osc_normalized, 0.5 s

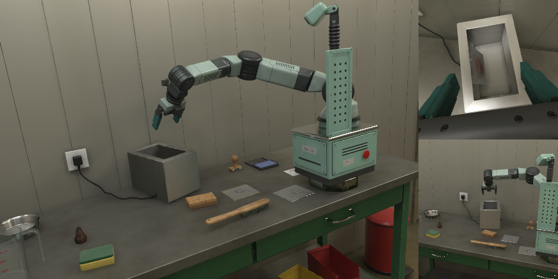R 313 580 1216, 61 15 -78, 29 -95 5, 94. Camera -965 1005 1477, 87 -42 -25, -45 -89 -9

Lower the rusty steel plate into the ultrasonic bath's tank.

done
